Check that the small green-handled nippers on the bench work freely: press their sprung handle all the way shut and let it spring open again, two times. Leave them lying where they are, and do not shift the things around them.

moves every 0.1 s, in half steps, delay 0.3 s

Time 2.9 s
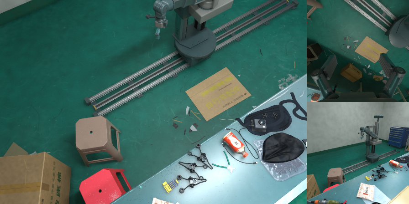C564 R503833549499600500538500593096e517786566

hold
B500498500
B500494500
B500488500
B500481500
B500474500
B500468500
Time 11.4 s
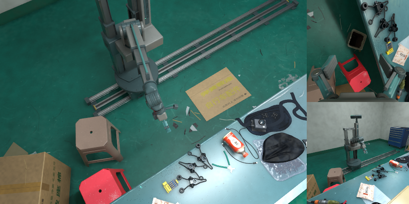C564 R514846380533588466515460410096e489803423

R605516451510542474500
R607518451511540472500
R605520451513540473500
R607520451513540473500
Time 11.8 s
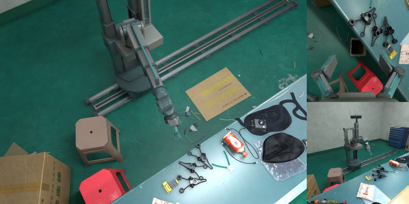C564 R533849372537585463484466407096e506808415

R605520451513540473500
R605522451512538475500
R603522450512536475500
R605524451511532476500
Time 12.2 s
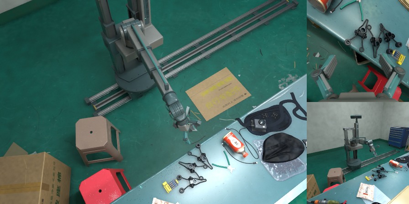C564 R551852364541582460459477412096e520812409

R603526450511530478500
R603530450507524481500
R601532449507520483500
R598534448505514487500
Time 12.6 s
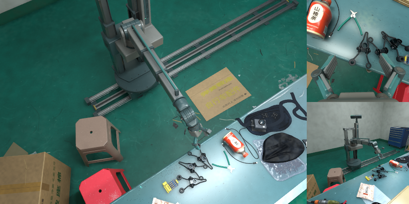C564 R568856356543579457440490421096e534816402

R595540449504510491500
R583542451
R573542455501504498500
R554540465
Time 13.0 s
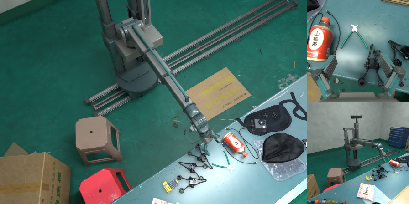C564 R582861349545577455431498427096e545820396

R538534474
R521522485
hold
R503504497
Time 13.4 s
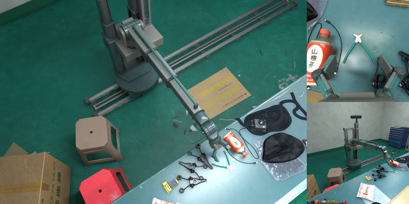C564 R596868341545577455429500429096e558828388

hold
hold
R507516494500500500472
R513530488
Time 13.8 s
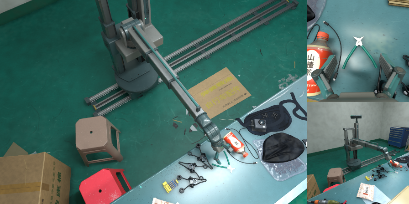C564 R598870339545577454429500429096e559829387

R520548482
R526556478500498500500
R527558474
R530556473
R527550476
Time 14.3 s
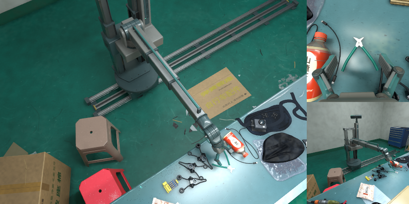C564 R600875337545577454429500429086e562835384

R523540479
R517528485
R511518489
hold
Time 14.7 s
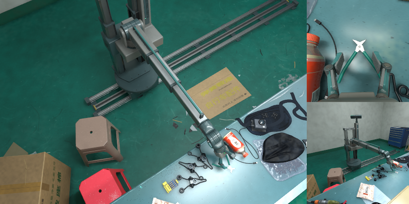C564 R604884333546577455430500429068e566842380

hold
R500502500
R500502500
hold
